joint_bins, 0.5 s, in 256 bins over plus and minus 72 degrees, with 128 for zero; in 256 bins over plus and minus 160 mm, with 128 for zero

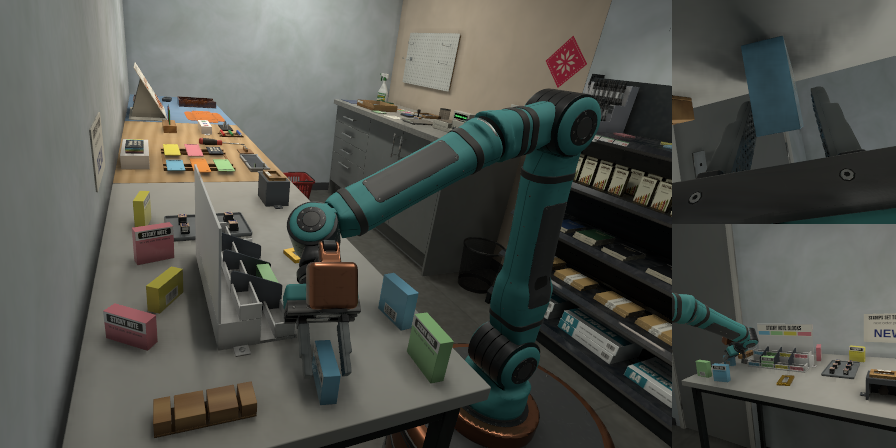R joints -5 1 116 61 66 -107, 648 234 38, 10 81 -58, -99 12 0, 45. Base. Camera 832 675 453, -34 -86 -38, -94 32 11

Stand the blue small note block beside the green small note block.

128 125 129 130 123 133 43 128 128 128
